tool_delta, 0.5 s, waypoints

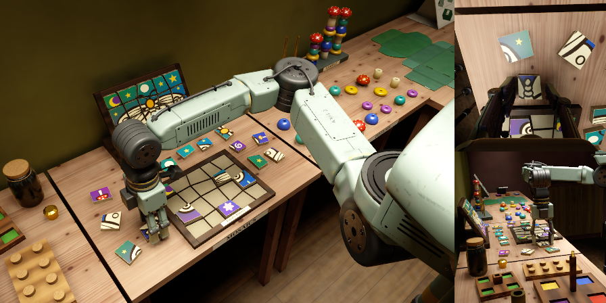R -146 703 500, 0 100 1, -61 0 79, 55. Base. Camera 1418, 2 69 73, 100 -3 0

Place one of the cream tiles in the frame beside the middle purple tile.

R500500503500500500483 B500500500
